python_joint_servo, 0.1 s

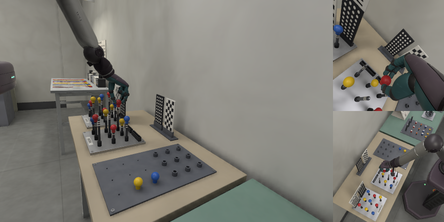R joints -42 42 -11 113 4 -11 9, 484 262 1015, 0 0 -100, 93 38 0, 20, tips 15 31 124, 24 65 126, 6 66 125, -10 43 56, -22 42 51. Torso joints 864. Base. Camera 369 -553 1208, 40 87 -27, 91 -40 8
arm.servo_j([-0.728, 0.740, -0.196, 1.975, 0.072, -0.197, 0.162])
arm.gripper.move(0.020)
arm.move_thumb(0.015, 0.031, 0.124)
arm.move_index(0.024, 0.065, 0.126)
arm.move_middle(0.006, 0.066, 0.125)
arm.move_ring(-0.010, 0.043, 0.056)
arm.move_little(-0.022, 0.042, 0.051)
torso.move(0.864)
base.move(0.000, 0.000, 0.000)

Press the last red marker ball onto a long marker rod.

arm.servo_j([-0.754, 0.768, -0.151, 1.858, 0.050, -0.120, 0.140])
arm.gripper.move(0.005)
arm.move_thumb(0.017, 0.055, 0.115)
arm.move_index(0.022, 0.051, 0.121)
arm.move_middle(0.006, 0.053, 0.120)
arm.move_little(-0.021, 0.042, 0.051)
